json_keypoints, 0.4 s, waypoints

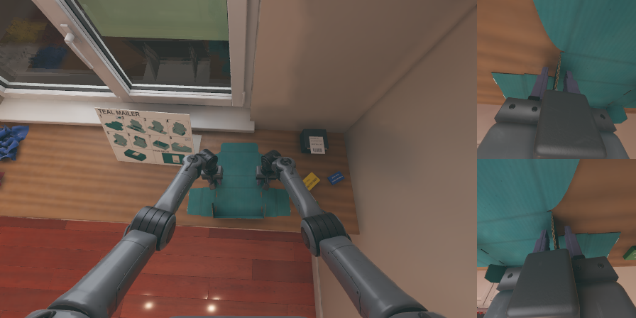R 464 -120 767, -19 7 -98, 0 -100 -7, 33. L 466 114 767, -19 -7 -98, -1 -100 7, 33. Base. Head 0 69. Camera 216 0 1721, 36 0 -93, 0 -100 0
{"right": {"points": [486.7, -128.8, 884.1, 463.7, -94.0, 768.5, 463.5, -146.8, 764.8]}, "left": {"points": [488.9, 122.5, 884.5, 465.3, 87.9, 768.9, 465.7, 140.7, 765.2]}, "base": [0.0, 0.0, 0.000], "head": [0.001, 1.199]}

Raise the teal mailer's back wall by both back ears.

{"right": {"points": [483.2, -129.0, 886.1, 465.2, -110.6, 768.5, 465.2, -130.6, 767.1]}, "left": {"points": [486.8, 123.3, 886.9, 468.2, 105.0, 769.4, 468.4, 125.0, 767.9]}, "base": [0.3, -0.5, 0.001], "head": [0.003, 1.199]}
